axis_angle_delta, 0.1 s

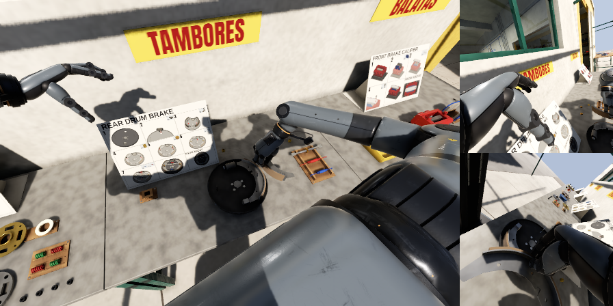R 404 -375 146, 1 -2 -100, 6 100 -1, 1, tips 17 37 124, 24 54 124, 6 54 124, -13 42 57. L 639 35 469, -12 -62 -78, -60 67 -44, 96, tips 17 13 122, 29 -106 123, 6 -107 125, -18 -107 121. Camera 113 -39 783, 51 -31 -81, -52 -85 0

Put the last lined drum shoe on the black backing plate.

right position: 0.5 5.4 0.1; rotation: -0.97 -0.22 0.02 0.7; gripper: 0.0; thumb: 0.4 2.7 -1.2; index: -0.1 -1.3 -0.6; middle: 0.0 -1.1 -0.7; ring: 0.0 -0.1 0.1
left position: 0.0 0.0 0.0; thumb: 0.0 0.0 0.0; index: 0.0 0.0 0.0
